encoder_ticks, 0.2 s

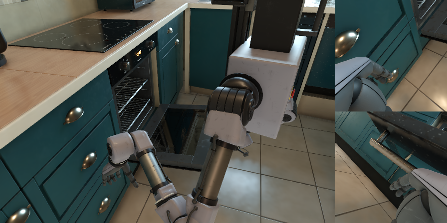R joints -28 19 74 122 -48 -129, 192 -209 200, 36 37 -86, 61 61 51, 96, tips 15 -13 123, 26 106 124, 5 102 127, -16 104 123, -40 102 103. L joints -7 40 133 38 -97 23, 360 355 529, -31 0 -95, -95 8 31, 96, tips 15 12 123, 26 -105 124, 5 -106 125, -16 -106 122, -40 -102 103. Torso joints 70. Base. Camera -92 728 1219, 45 -69 -56, -85 -52 -4
1726,2262,2891,3434,1504,584,96,15,-13,123,26,106,124,5,102,127,-16,104,123,-40,102,103,1966,2501,3565,2481,940,2315,96,15,12,123,26,-105,124,5,-106,125,-16,-106,122,-40,-102,103,70,0,0,2048

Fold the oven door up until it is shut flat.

1671,2305,3024,3486,1526,621,96,15,-13,123,26,105,124,5,108,125,-16,108,121,-40,102,104,1980,2481,3556,2470,927,2300,96,15,12,123,26,-105,124,5,-106,125,-16,-106,122,-40,-102,103,70,0,0,2048
